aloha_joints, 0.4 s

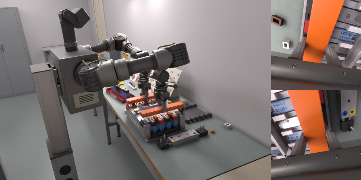R joints 100 22 -112 109 -70 4 2, 483 -162 154, -1 -1 -100, -10 -99 1, 45. L joints 99 10 -114 97 -67 7 -10, 508 88 137, 0 0 -100, -10 -99 0, 45. Torso joints 839. Base. Camera -150 -1124 726, 41 84 -36, 88 -46 -8
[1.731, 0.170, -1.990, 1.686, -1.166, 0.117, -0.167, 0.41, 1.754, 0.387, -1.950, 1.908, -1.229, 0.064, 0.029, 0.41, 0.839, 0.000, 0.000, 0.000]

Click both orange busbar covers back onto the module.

[1.726, 0.173, -1.992, 1.685, -1.162, 0.111, -0.172, 0.28, 1.720, 0.377, -1.969, 1.891, -1.206, 0.029, 0.021, 0.28, 0.839, 0.000, 0.000, 0.000]
